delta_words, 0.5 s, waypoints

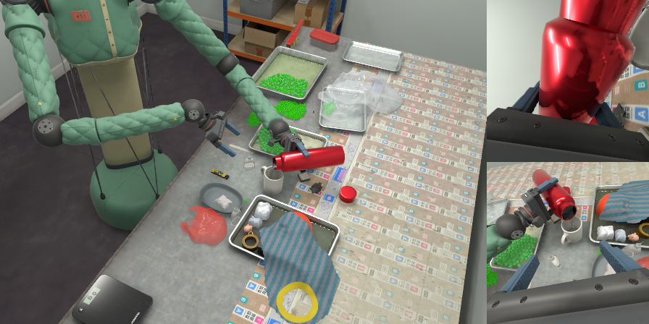R -20 1152 1200, 74 67 -10, -13 0 -99, 110. L 255 1229 1173, 42 1 -91, -4 100 -1, 81. Camera 1376, 1 72 69, 100 -1 0

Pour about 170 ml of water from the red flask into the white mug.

R right 0 L up 2 tipright 1 close 10
